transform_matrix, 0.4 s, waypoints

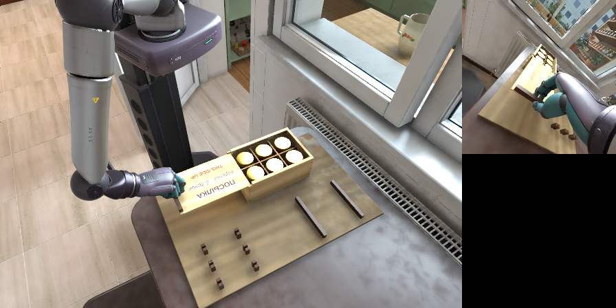R 340 -265 111, 9 22 -97, 32 92 24, 5, tips 15 39 123, 24 59 126, 6 58 126, -9 38 59, -20 38 54. Base. Camera 792 -482 817, -46 46 -76, 74 68 -4
matrix: -0.943 0.319 0.094 0.340 0.332 0.918 0.217 -0.265 -0.017 0.235 -0.972 0.111; gripper: 0.005; thumb: 0.015 0.039 0.123; index: 0.024 0.059 0.126; middle: 0.006 0.058 0.126; ring: -0.009 0.038 0.059; little: -0.020 0.038 0.054
base: 0.000 0.000 0.000

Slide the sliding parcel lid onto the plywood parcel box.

matrix: -0.943 0.319 0.090 0.394 0.331 0.919 0.214 -0.127 -0.014 0.232 -0.973 0.110; gripper: 0.000; thumb: 0.019 0.064 0.112; index: 0.021 0.047 0.122; middle: 0.005 0.045 0.119; ring: -0.010 0.038 0.059; little: -0.019 0.038 0.054
